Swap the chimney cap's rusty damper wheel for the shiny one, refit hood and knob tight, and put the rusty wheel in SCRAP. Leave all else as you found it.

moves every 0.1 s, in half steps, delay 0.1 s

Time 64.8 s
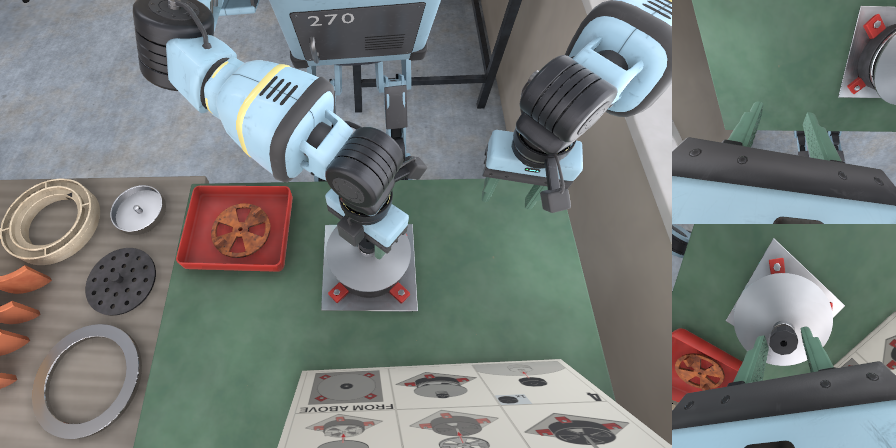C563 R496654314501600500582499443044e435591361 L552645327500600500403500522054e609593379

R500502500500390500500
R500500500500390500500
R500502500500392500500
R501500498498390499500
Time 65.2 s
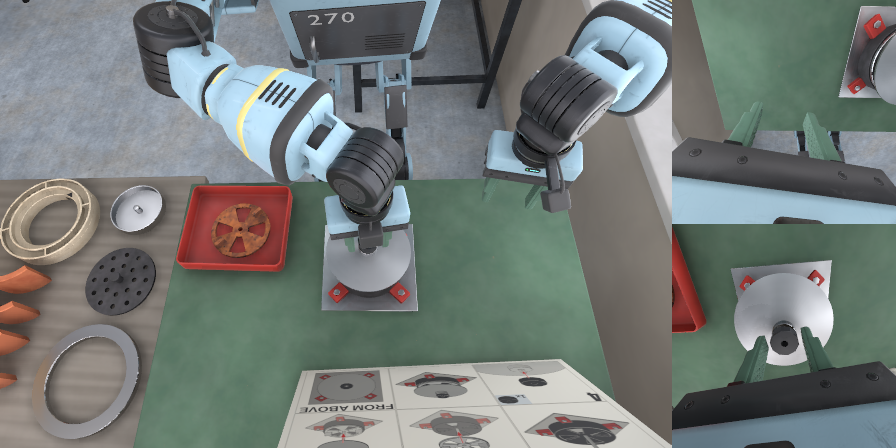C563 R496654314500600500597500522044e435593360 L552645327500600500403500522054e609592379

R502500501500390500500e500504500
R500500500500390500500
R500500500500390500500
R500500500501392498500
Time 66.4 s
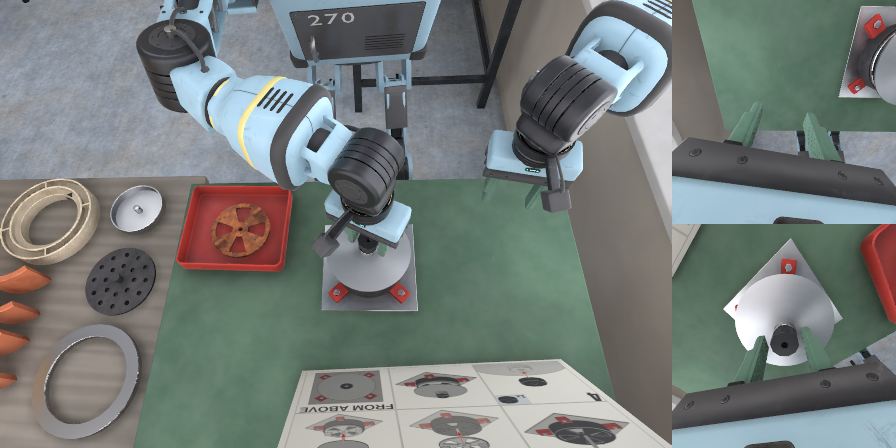C563 R496654314500600500408500539044e434599359 L552645327500600500403500522054e609593379

R500500500500390500500
R500500500501398498500
R500500500500438500500
R500500500498480499500
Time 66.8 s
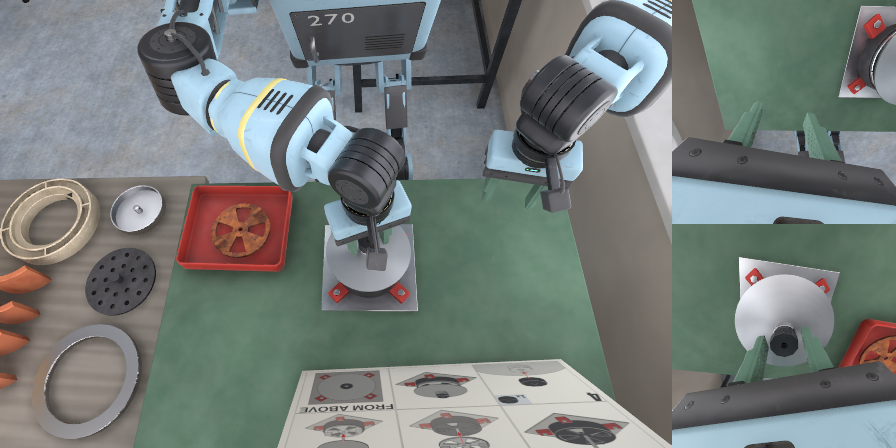C563 R496654314500600501409500459044e434600359 L552645327500600500403500522054e609593379

hold
R500500500500500500500
hold
R500500500500500500460
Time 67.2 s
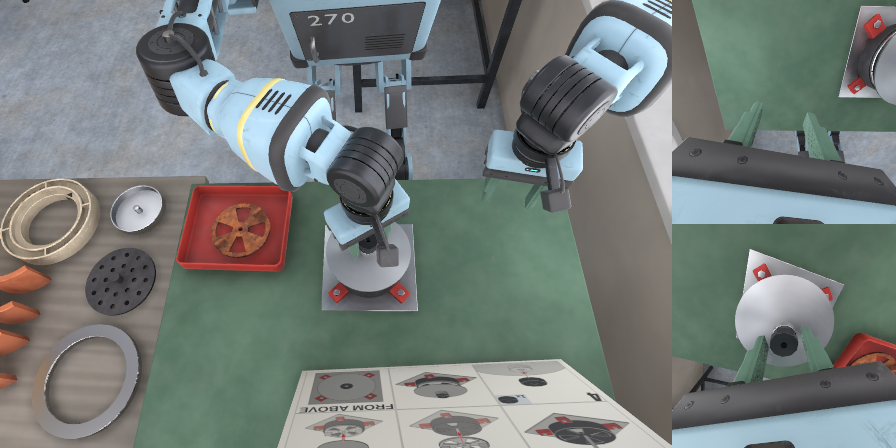C563 R496654314501600500413500451044e433601359 L552645327500600500403500522054e609593379

R498500499500500500460
R498500499500500500465
hold
R500500500500508500500
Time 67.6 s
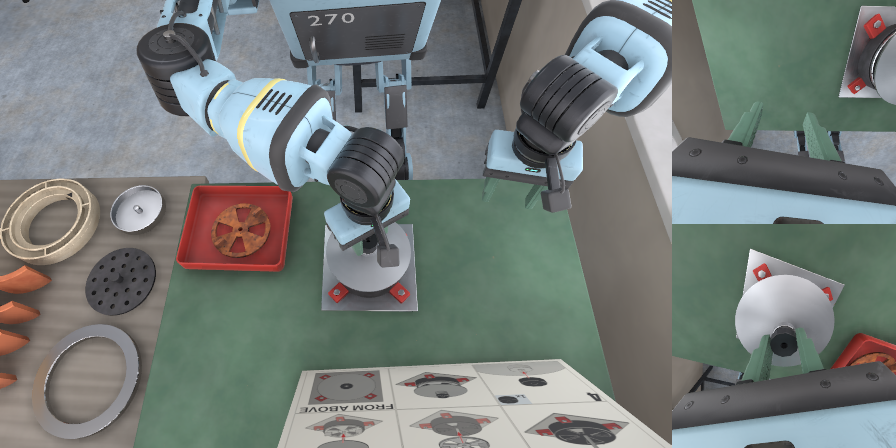C563 R496654314500600500413500451031e433601359 L552645327500600500403500522054e609593379

R500500500500548500500
R500500500502588501500e503488502
R500500500502606501500
R500500500502610501500
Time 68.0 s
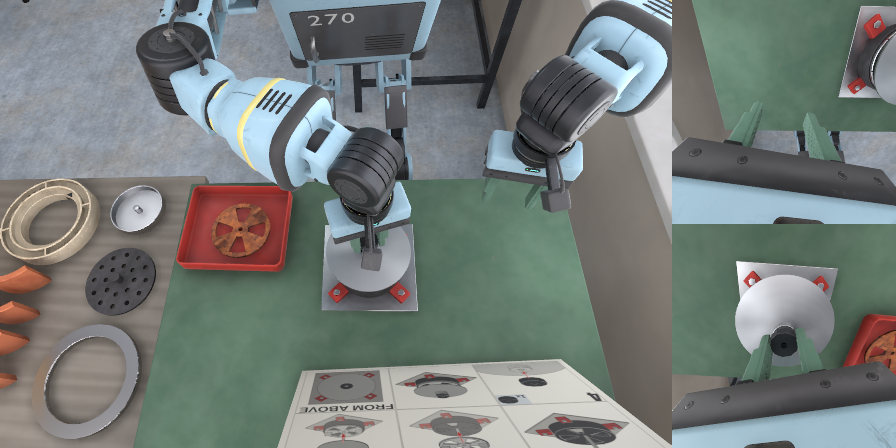C563 R496654314500600500401500484031e434599359 L552645327500600500403500522054e609593379

R500500500502608501500
R500500500502608501500
R500500500502610501500
R500500500502610501500
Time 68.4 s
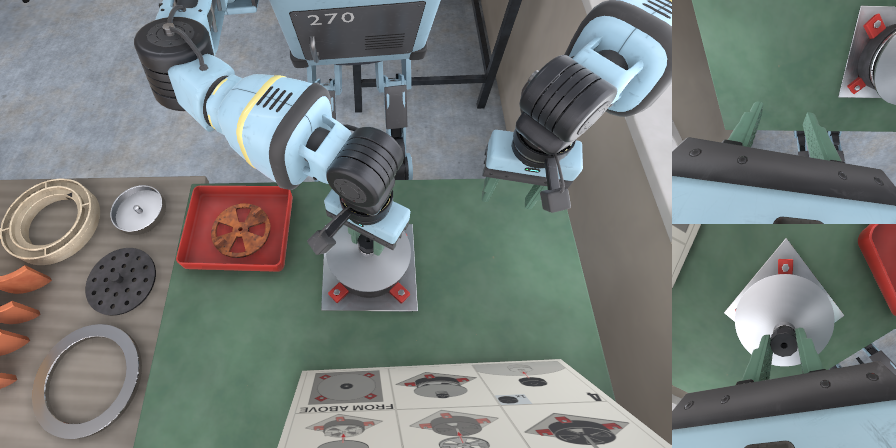C563 R496654314500600499422501562031e434598359 L552645327500600500403500522054e608593379

R500500500502610501500
R502500501503610499500
R503500499503610499500e506488502
R503500499503608499500
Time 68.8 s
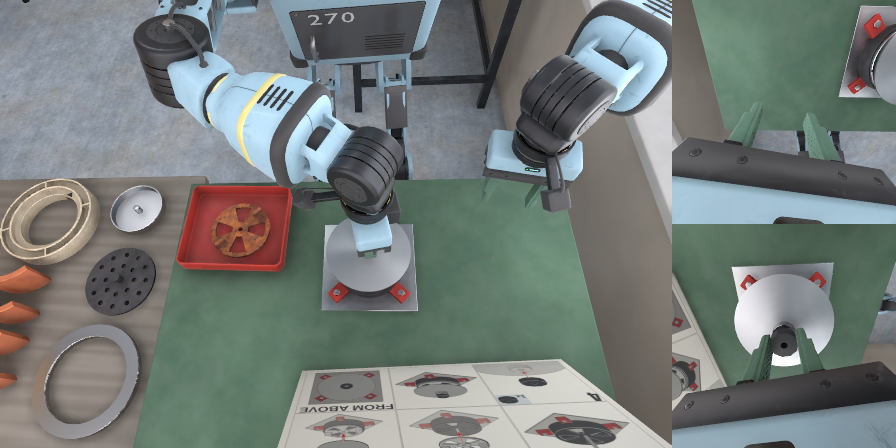C563 R496654314500600499495501600031e434597359 L552645327500600500403500522054e609593379

R501500498503608499500
R501500498503610499500
R501500498503610499500
R501500498501610498500
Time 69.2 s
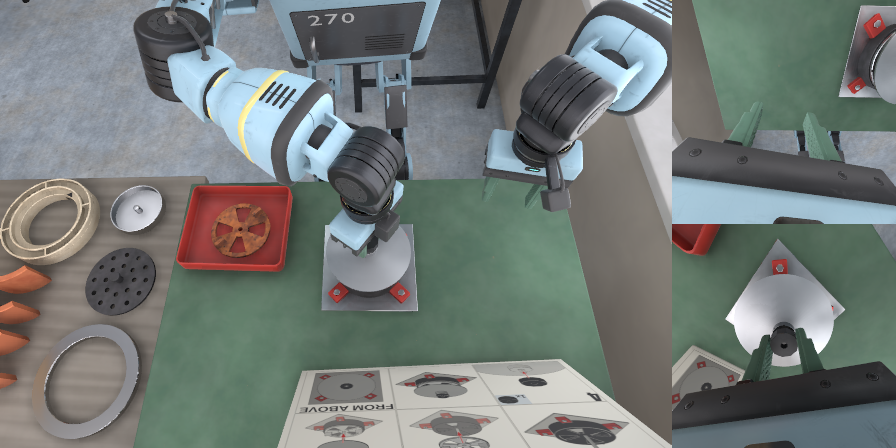C563 R496654314500600500570500571031e434595360 L552645327500600500403500522054e609593379

R501500498501610498500
R501500498501610498500e503486502
R501500498500608500500
R499500497500610500500
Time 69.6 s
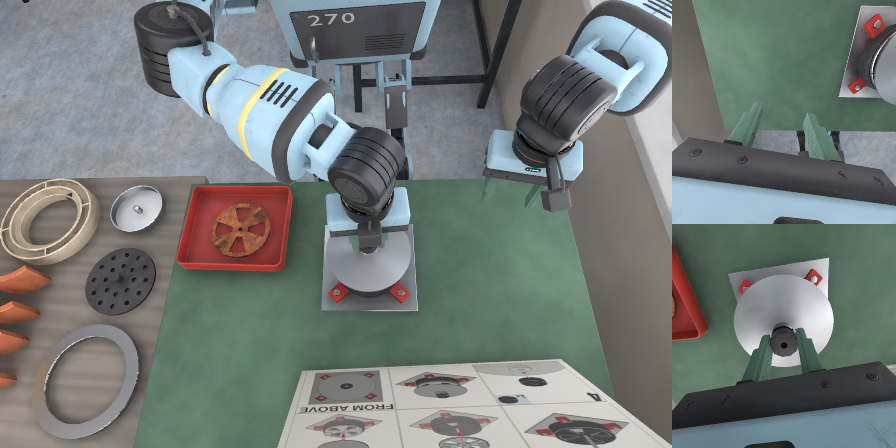C563 R496654314500600500600500495031e435593360 L552645327500600500403500522054e609593379

R499500497500610500500
R499500497500610500500
R498500499500610500500
R498500499500602500500
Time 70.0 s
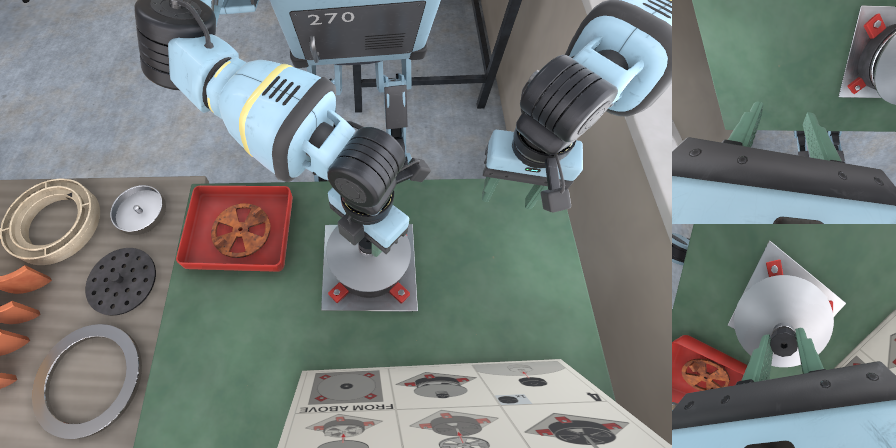C563 R496654314500600500564500423031e436590361 L552645327500600500403500522054e609592379

R498500499502562501500
R498500499500522500500
hold
hold
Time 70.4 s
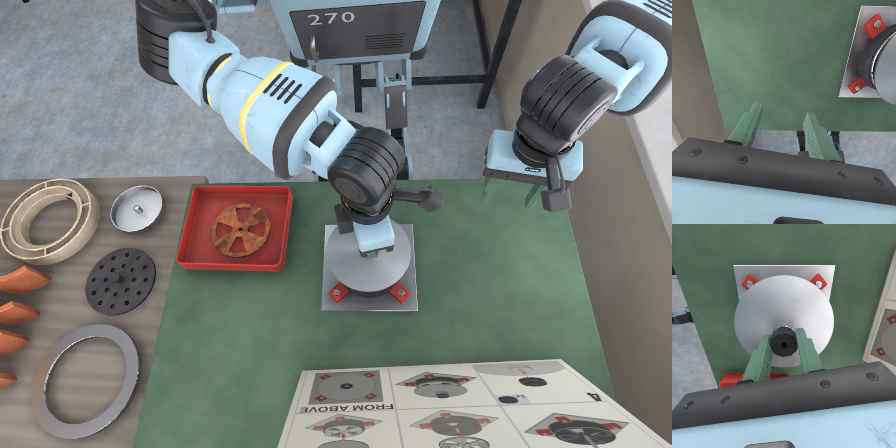C563 R496654314501600500519500402031e436589361 L552645327500600500403500522054e609592379

R498500499500500500513
R498498499502492501500
R500498500500452500500
R502500501500412500500e497504501
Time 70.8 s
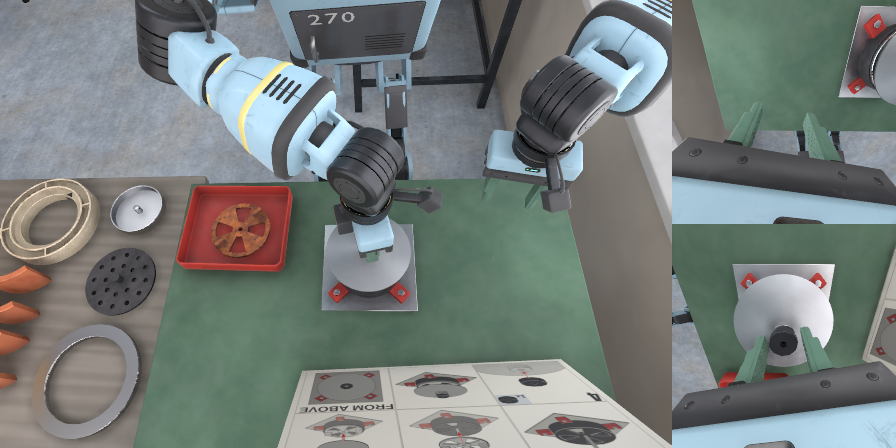C563 R496654314500600500521500402044e436589361 L552645327500600500403500522054e608592379

R500500500500394500500
R500500500500390500500
R500500500501390498500
R500502500501392498500
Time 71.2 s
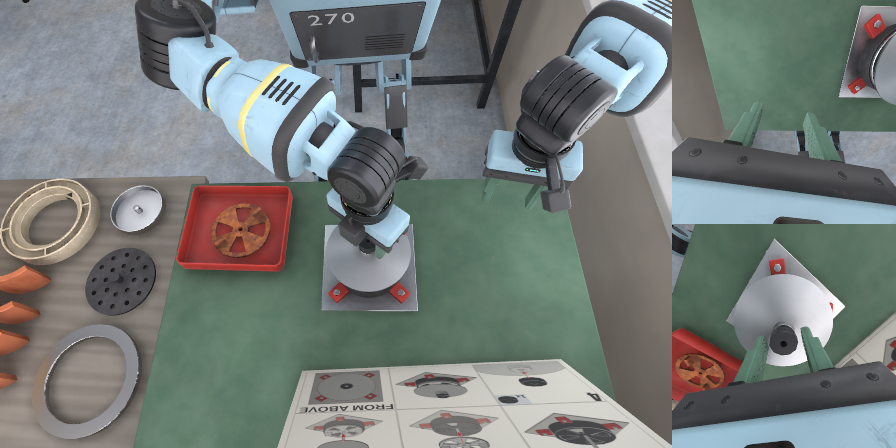C563 R496654314500600500582500443044e436591361 L552645327500600500403500522054e609593379

R500500500498390499500
R500500500498390499500
R500500500500390500500
R500502500500392500500
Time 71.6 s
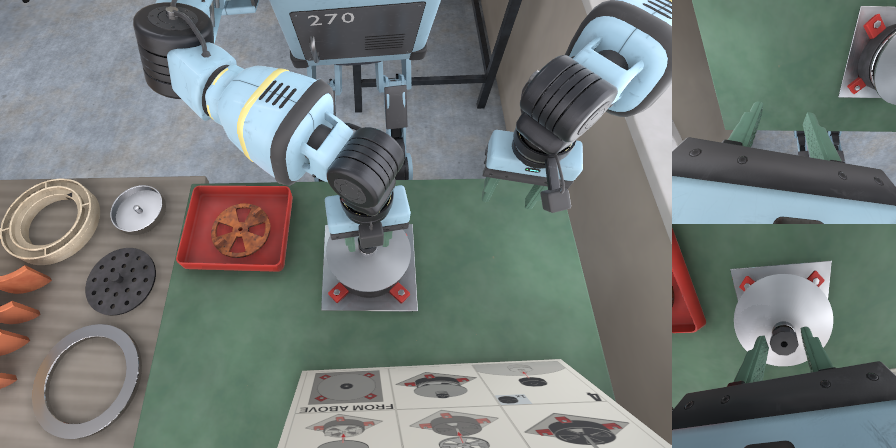C563 R496654314500600500597500523044e435594360 L552645327500600500403500522054e609593379

R502502501500390500500e500504500
R500500500499390497500
R501498498499390497500
R500500500500390500500
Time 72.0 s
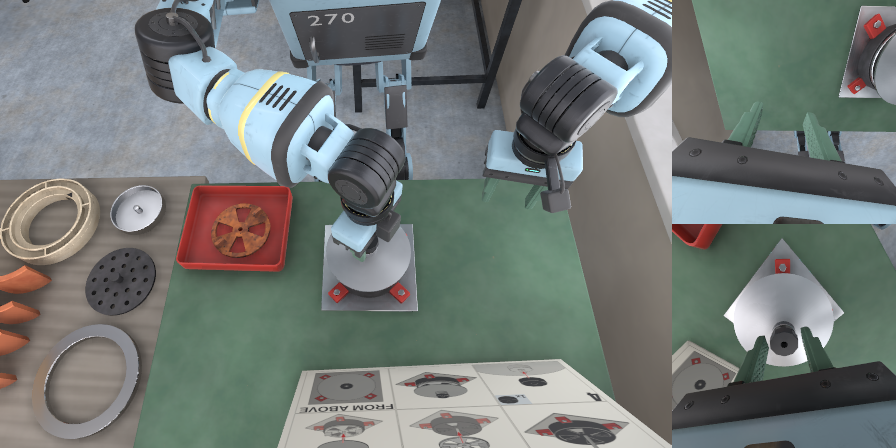C563 R496654314500600500549500587044e434595360 L552645327500600500403500522054e609593379

R500500500500392500500
R500502500500392500500
R500502500498390499500
R500500500498390499500
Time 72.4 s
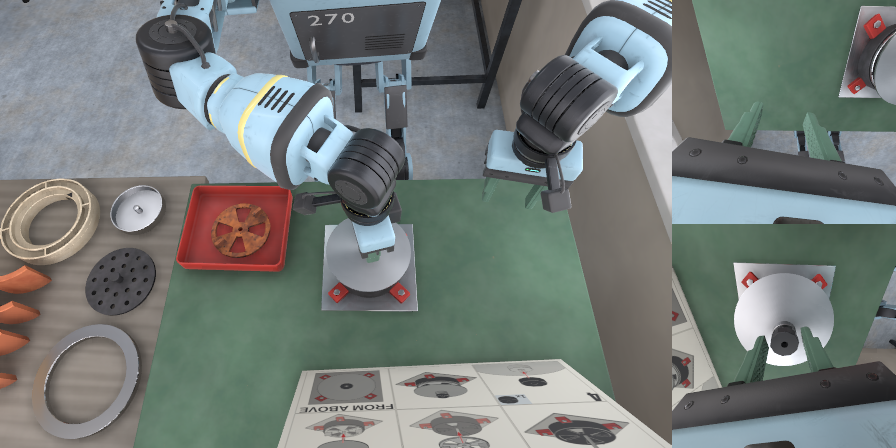C563 R496654314500600501468499595044e434598359 L552645327500600500403500522054e609593379

R498500499500392500500
R500500500500390500500e503498499
R500500500500390500500
R500500500500390500500
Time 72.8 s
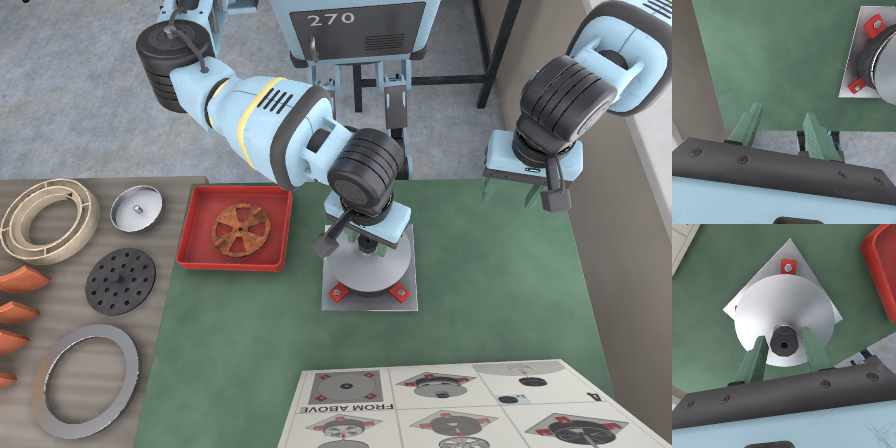C563 R496654314500600500408500539044e434599359 L552645327500600500403500522054e609593379

R500500500500392500500
R500500500500400500500
R500500500500438500500
R501500498500478500500
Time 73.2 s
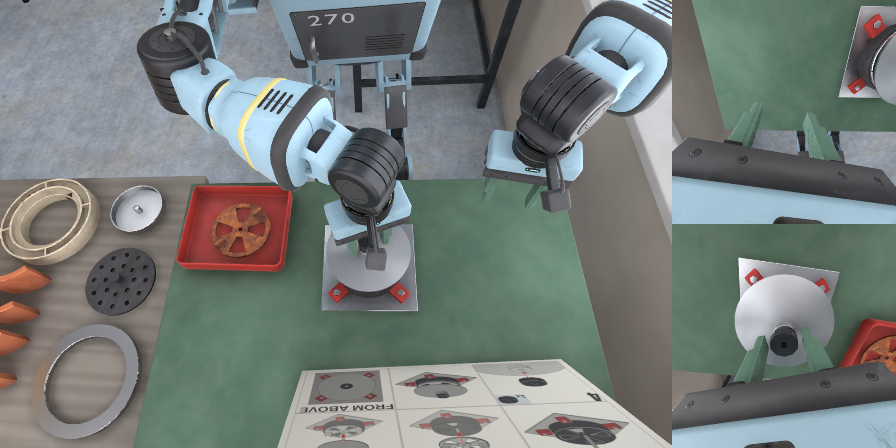C563 R496654314500600500408500460044e434600359 L552645327500600500403500522054e609593379

hold
R500500500
R499500502500500500460
R500500500500500500460
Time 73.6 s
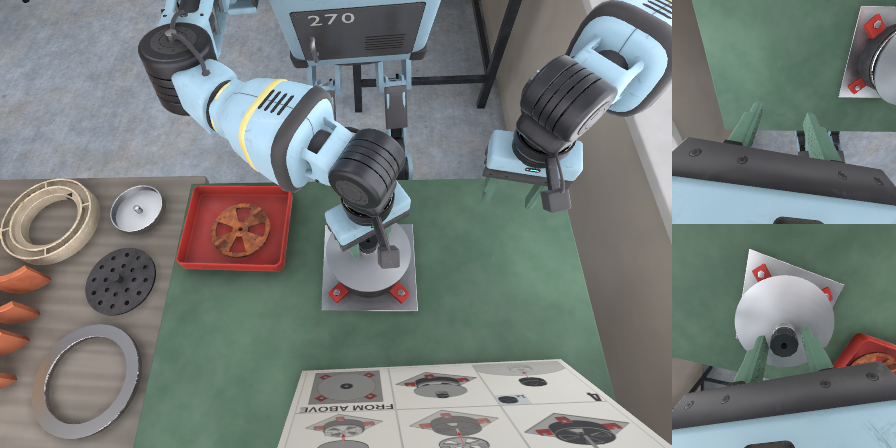C563 R496654313500600500413500451044e434600359 L552645327500600500403500522054e609593379

R500500500500500500460
R500500500500500500467
R500500500500508500500
R500500500500546500500
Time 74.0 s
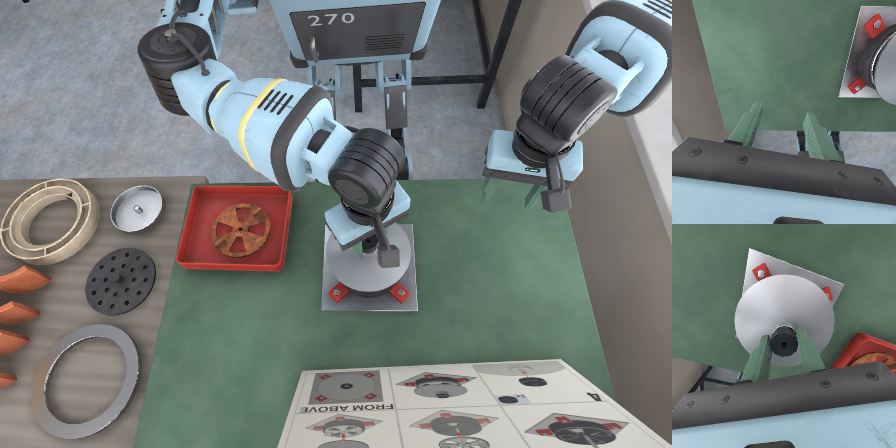C563 R496654314500600500413500451033e434600359 L552645327500600500403500522054e609593379

R500500500500588500500
R500500500500608500500
R500500500500608500500
R500500500500610500500e502486501
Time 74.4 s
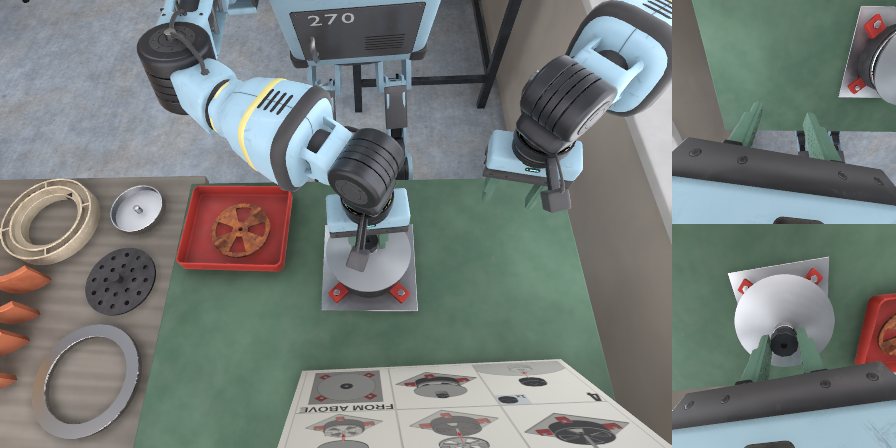C563 R496654314500600500400500505033e434600359 L552645327500600500403500522054e609593379

R500500500500610500500
R500500500502610501500
R500500500502608501500
R502500501502608501500
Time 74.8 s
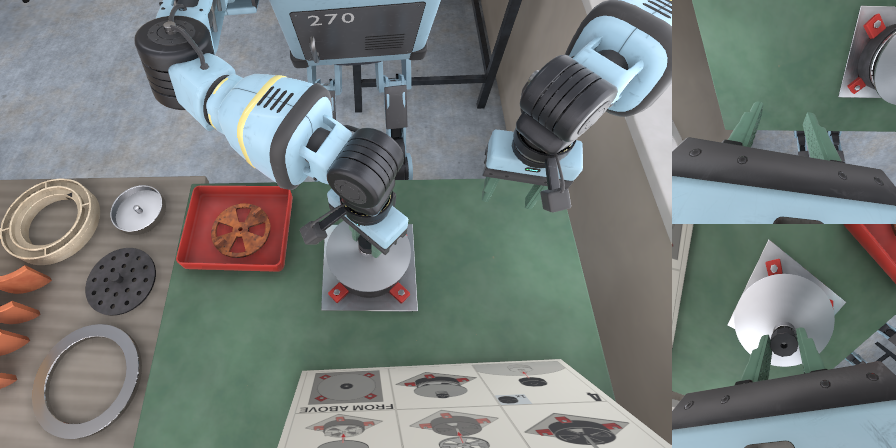C563 R496654314500600500437500578033e434598359 L552645327500600500403500522054e609593379

R502500501502610501500
R501500498502610501500
R501500498502610501500
R501500498502610501500
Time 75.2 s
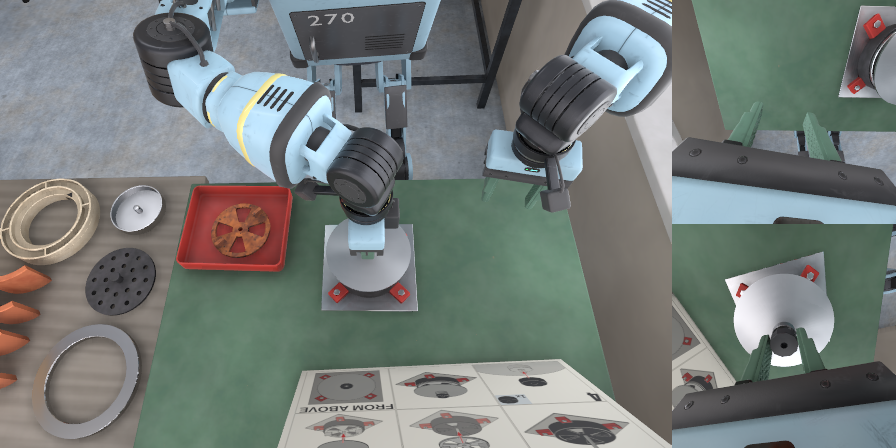C563 R496654314500600500515500599033e434597359 L552645327500600500403500522054e609593379

R501500498502610501500
R501500498503610499500e505484503
R501500498501610498500
R501500498500610500500
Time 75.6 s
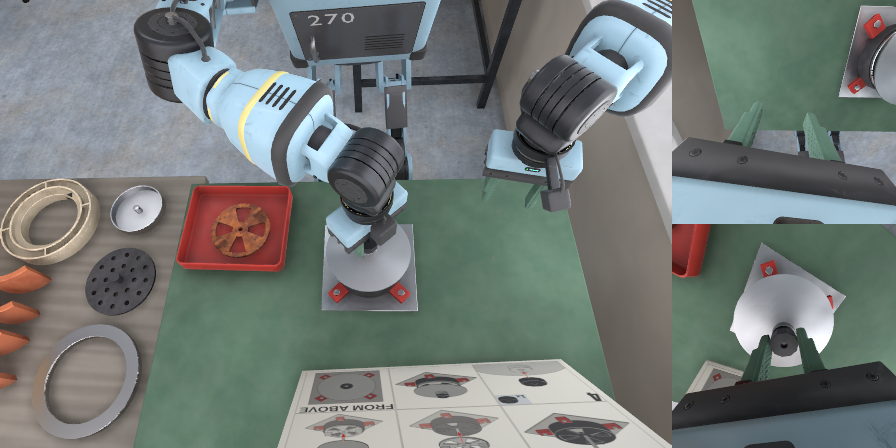C563 R496654314500600500584500555033e435594360 L552645327500600500403500522054e609593379

R501500498500610500500
R501500498500610500500
R501500498500610500500
R501500498500608500500
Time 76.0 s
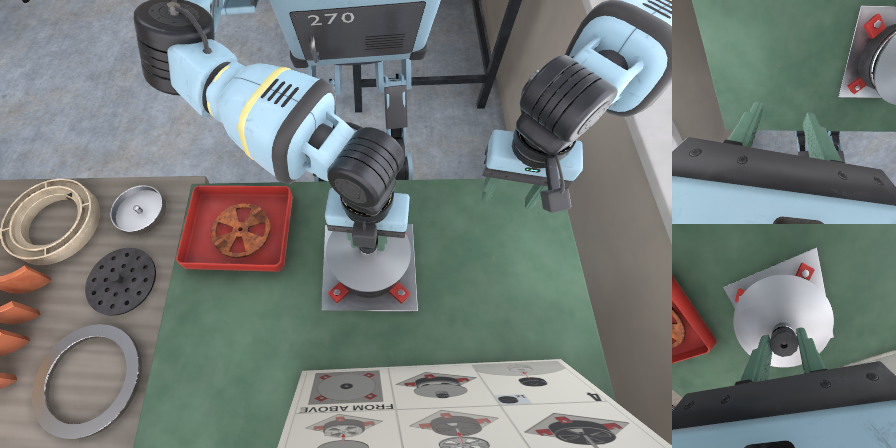C563 R496655314500600500597500474033e435592360 L552645327500600500403500522054e609593379

R501500498502608501500
R500500500500610500500
R498500499500602500500
R500500500502564501500
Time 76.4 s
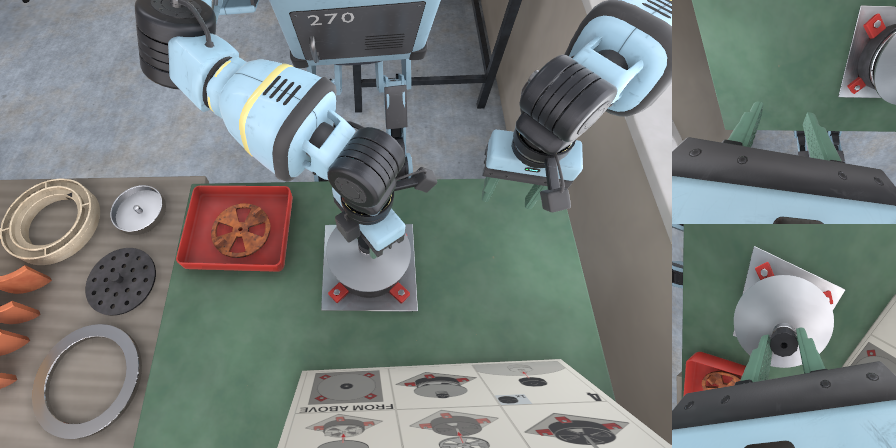C563 R496655314500600499546499411033e436590361 L552645327500600500403500522054e609593379

hold
hold
hold
R500500500500500500511
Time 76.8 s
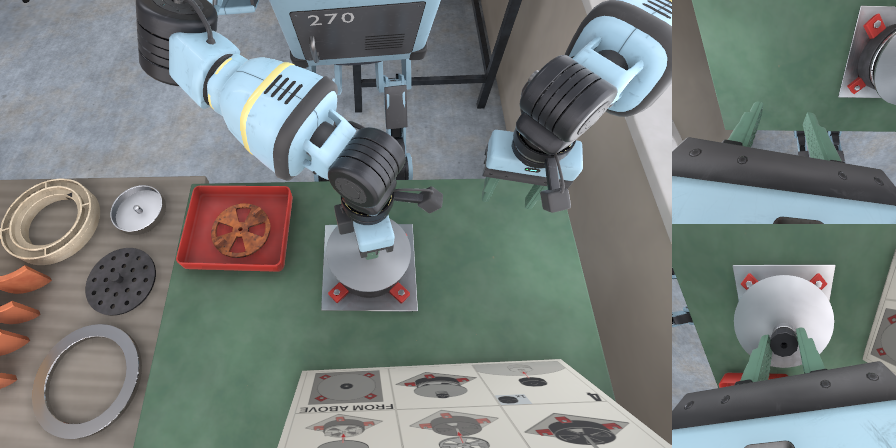C563 R496655314500600500520500402033e436589361 L552645327500600500403500522054e609593379

R500498500500492500500
R498498499502454501500
R500500500501412498500
R500502500501394498500
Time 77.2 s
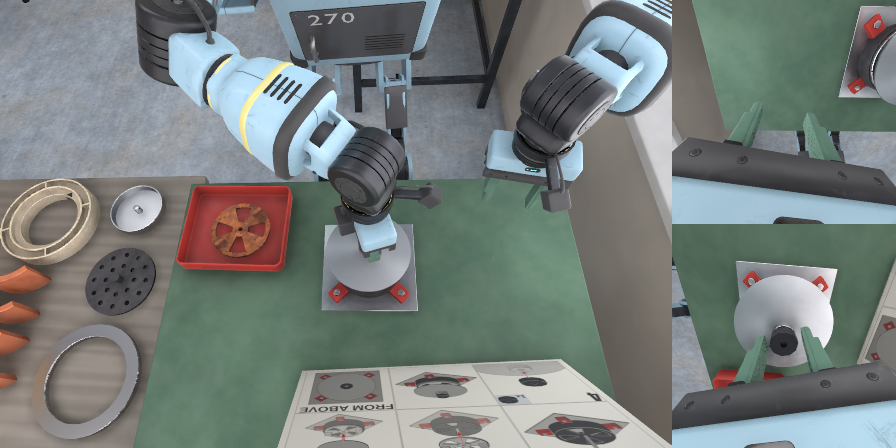C563 R496654314500600500534500406044e436589361 L552645327500600500403500522054e609593379

R500502500500392500500e498506499
R500500500498390499500
R500498500498390499500
R500500500500390500500
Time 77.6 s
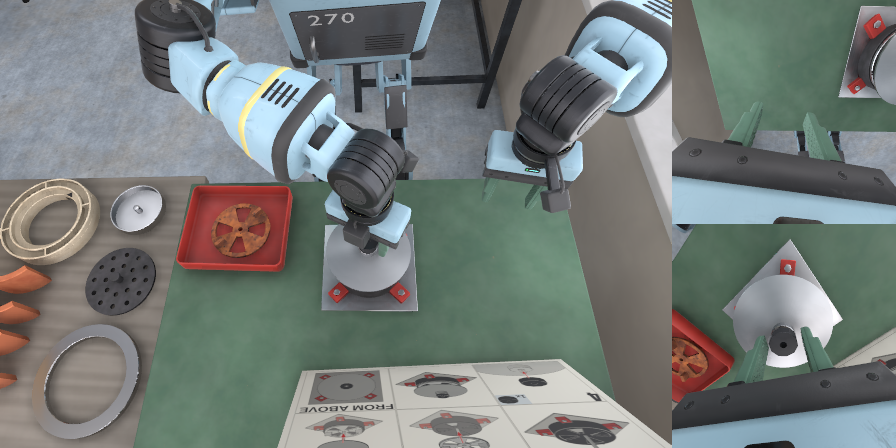C563 R496654314501600500592499461044e435592360 L552645327500600500403500522054e609593379

R500502500500390500500
R500500500500390500500
R500500500498392499500
R500500500498390499500
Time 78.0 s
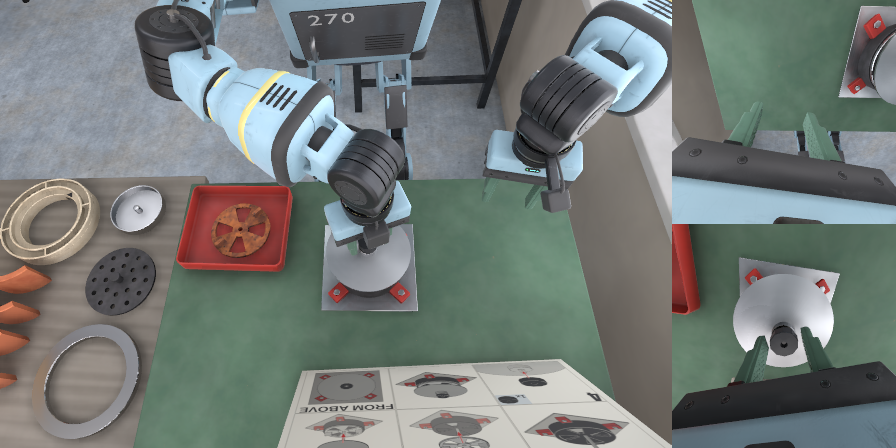C563 R496654314500600500591500542044e435595360 L552645327500600500403500522054e609593379

R500502500500390500500
R500500500500390500500
R501500498500392500500e499502502
R500500500501390498500
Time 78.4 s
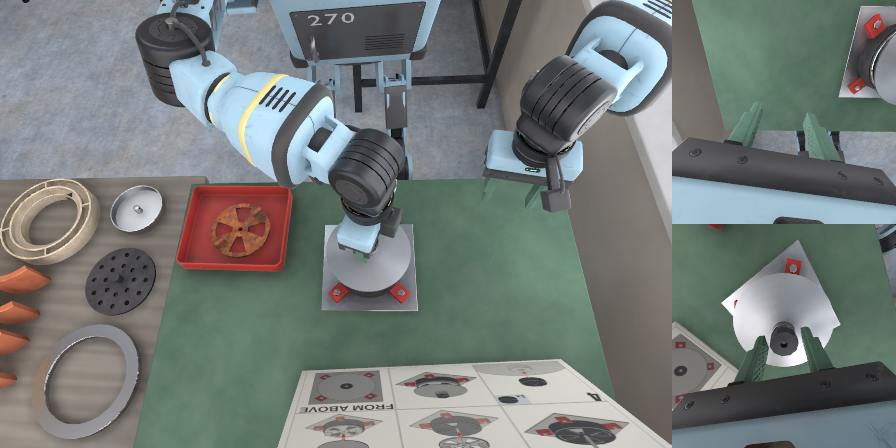C563 R496654314500600500529500596044e434597359 L552645327500600500403500522054e609593379

R500500500501390498500
R498502499500392500500
R500500500498392499500
R500500500498392499500
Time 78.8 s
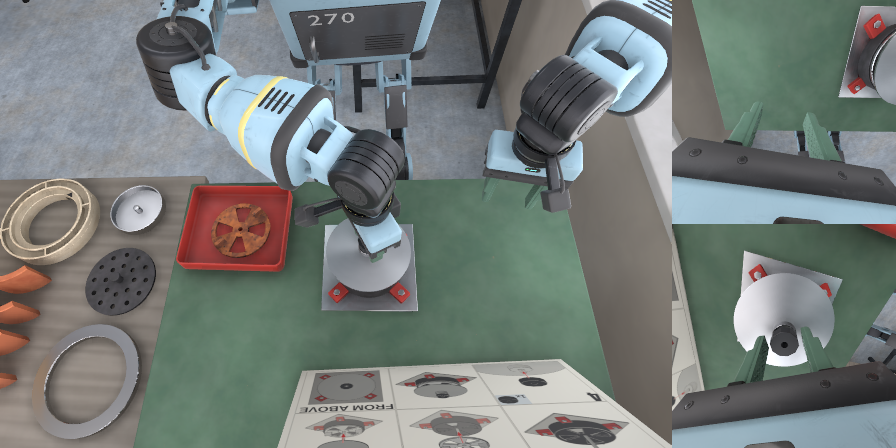C563 R496655314500600501448500586044e434598359 L552645327500600500403500522054e609593379

R500500500500390500500
R500500500500390500500
R500500500500390500500
R500500500500392500500
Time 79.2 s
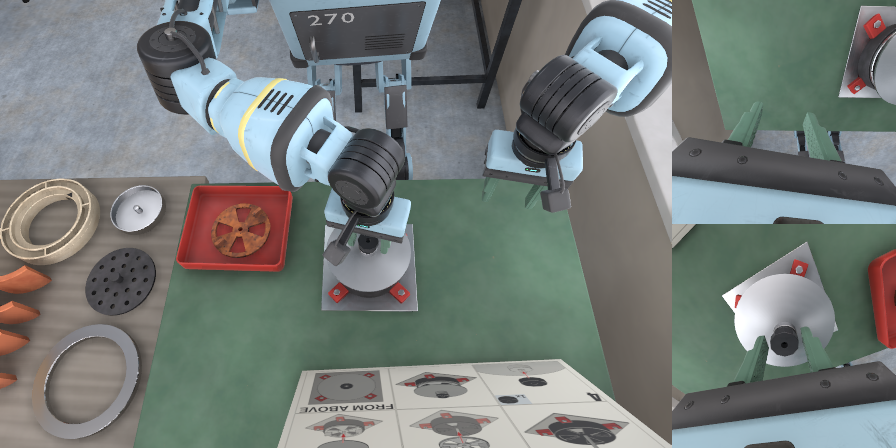C563 R496655314500600500402500519044e434600359 L552645327500600500403500522054e609593379

R500500500500398500500e499498502
R500500500500438500500
R500500500500480500500
hold
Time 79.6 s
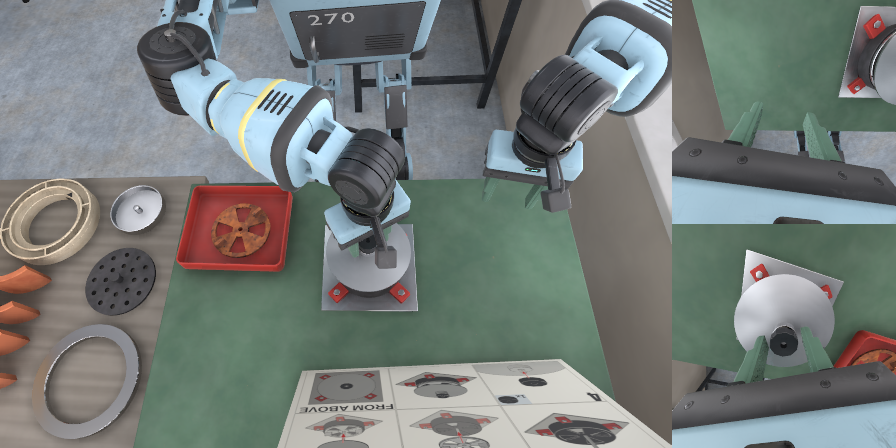C563 R496655314500600500412500452044e434600359 L552645327500600500403500522054e609592379

hold
R501500498500500500460
R501500498500500500460
R500500500500500500460
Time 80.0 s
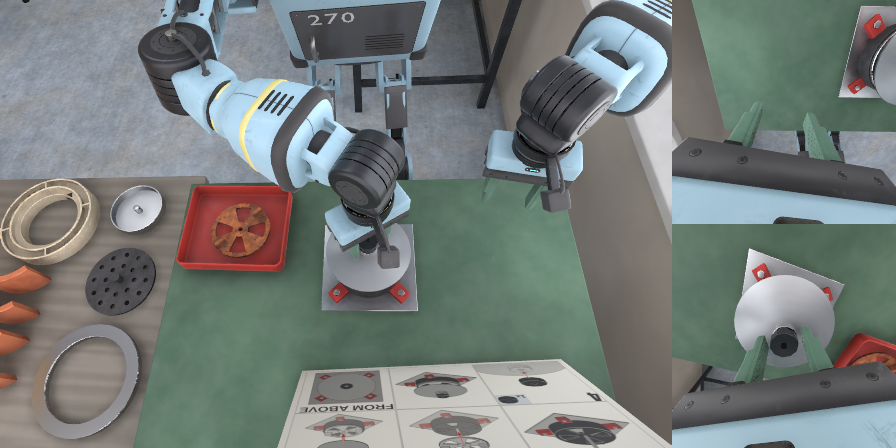C563 R496655313500600500413500451044e434600359 L552645327500600500403500522054e609593379

hold
hold
R500500500500500500461
hold
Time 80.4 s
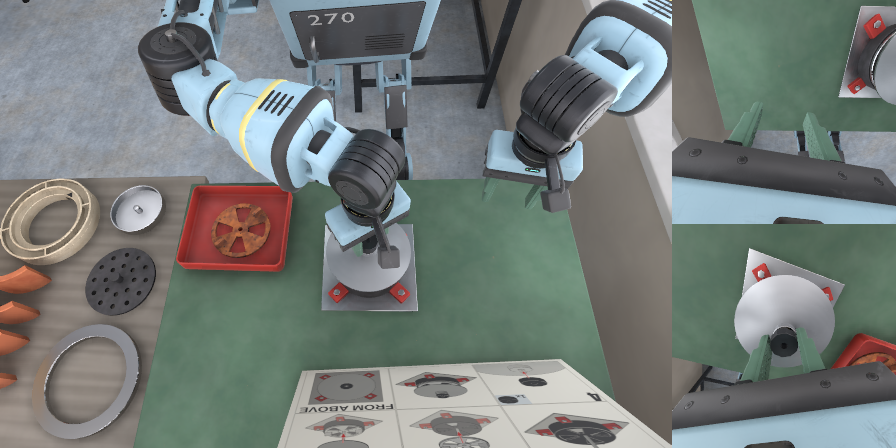C563 R496655314500600500413500451032e434600359 L552645327500600500403500522054e609593379

hold
R500500500500508500500
R500500500500546500500
R500500500500588500500
R500500500500606500500
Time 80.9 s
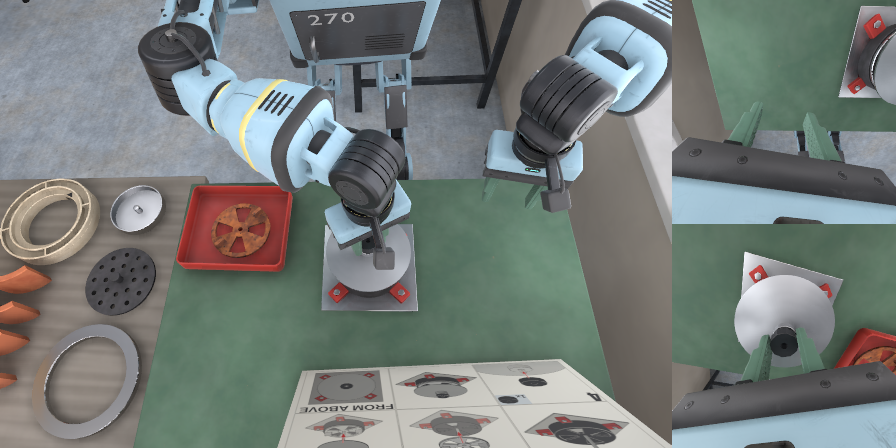C563 R496655314500600500406500465032e434600359 L552645327500600500403500522054e609593379

R500500500500610500500
R500500500500608500500
R500500500500610500500
R502500501502610501500e503488502
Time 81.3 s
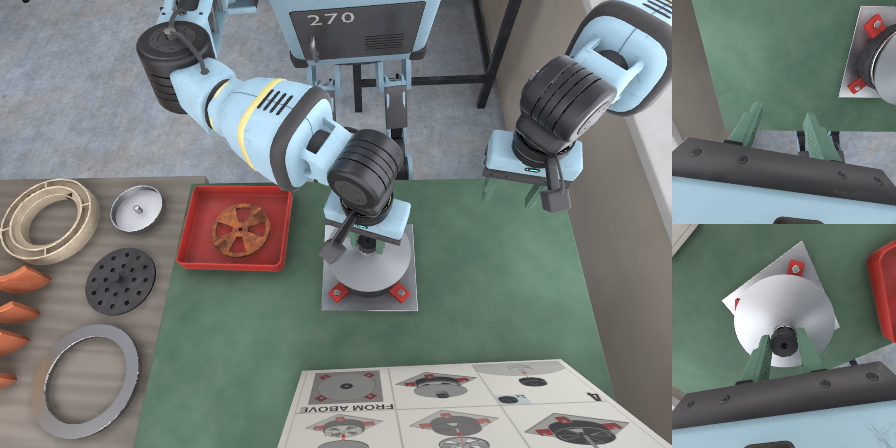C563 R496655314500600500410500545032e434600359 L552645327500600500403500522054e608593379

R502500501502610501500
R502500501502610501500
R502500501502608501500
R503500499502610501500
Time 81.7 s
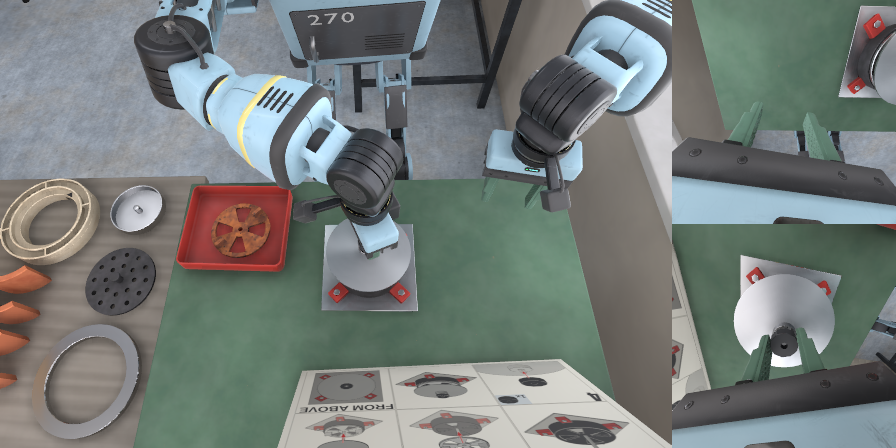C563 R496655314500600500474500596032e434598359 L552645327500600500403500522054e608593379

R503500499502610501500
R503500499501610498500
R503500499501610498500
R503500499500610500500e503488502
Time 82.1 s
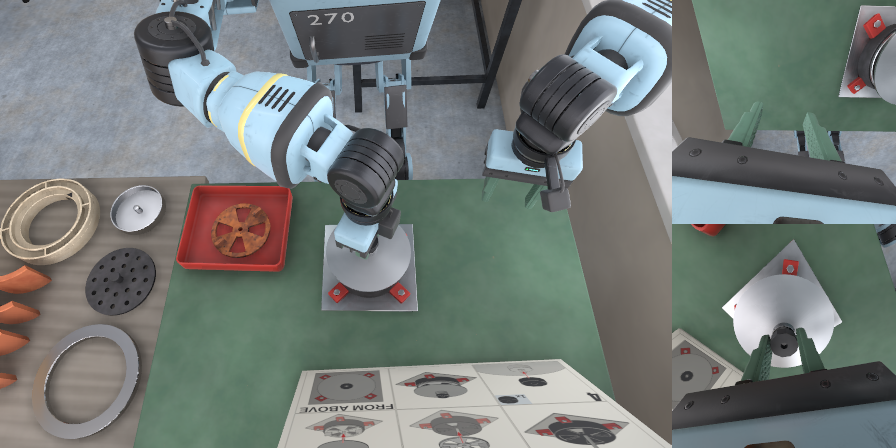C563 R496655314500600500554500584032e434596359 L552645327500600500403500522054e609593379

R501500498500608500500
R501500498501608498500
R501500498500610500500
R501500498500610500500e505482503
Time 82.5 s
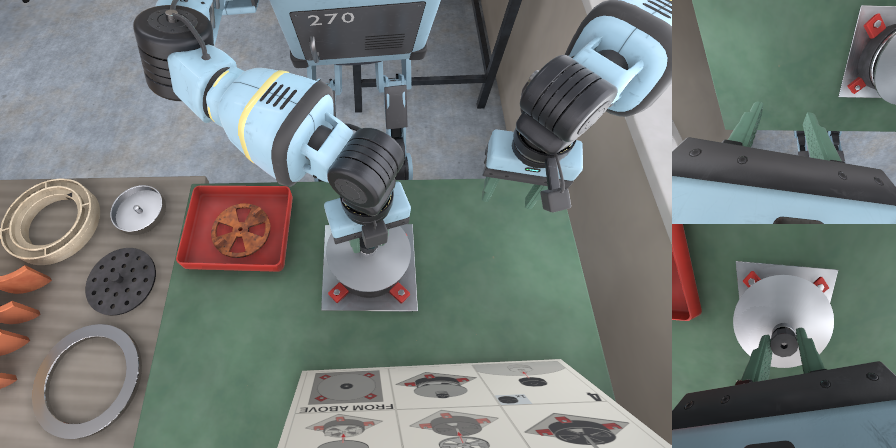C563 R496655314500600500599500517032e434594360 L552645327500600500403500522054e609593379

R501500498500610500500
R501500498502610501500
R498500499500610500500
R498500499500610500500
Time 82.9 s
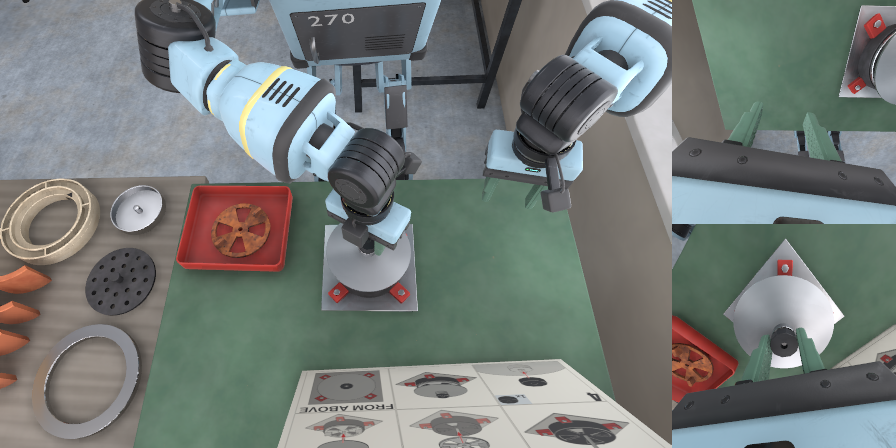C563 R496655314500600500578500437032e435591360 L552645327500600500403500522054e609593379

R498500499502602501500
R498500499502562501500
R498500499502522501500
hold
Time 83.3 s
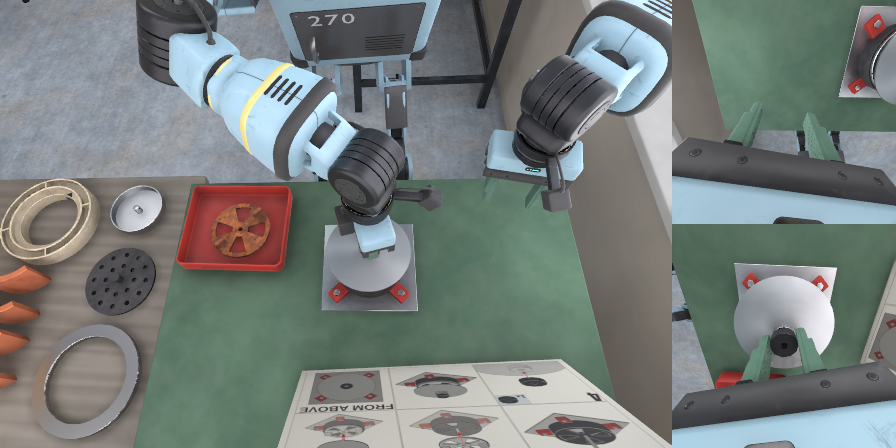C563 R496655314500600500521500402032e436589361 L552645327500600500403500522054e609593379

hold
R497500501500500500512
R497498501500492500500
R500498500502454501500
